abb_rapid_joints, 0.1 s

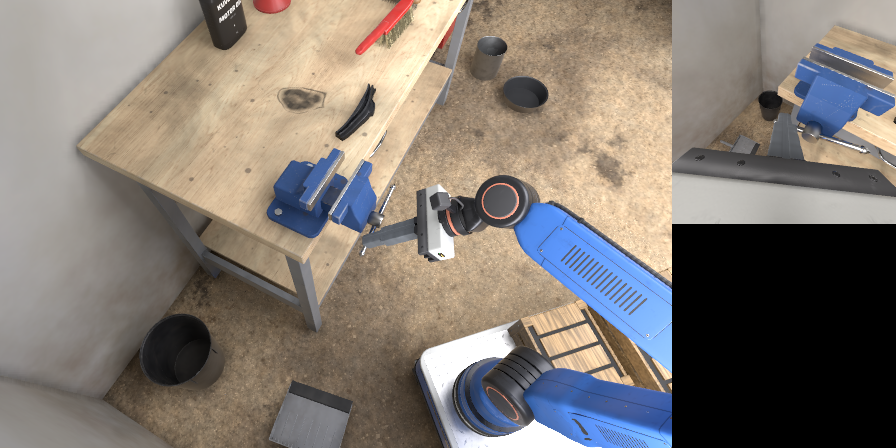R joints 69 -28 124 47 54 -68, 566 -394 49, 74 -28 -61, -35 -94 1, 0. Camera 723 -45 825, -12 -46 -88, -96 29 -3
MoveAbsJ [69.3,-27.6,124.1,47.4,53.7,-67.9], vmax, fine, tool0;
g_MoveTo 0.0;

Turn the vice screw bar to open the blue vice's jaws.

MoveAbsJ [73.3,-26.0,127.8,51.7,54.0,-75.8], vmax, fine, tool0;
g_MoveTo 0.4;
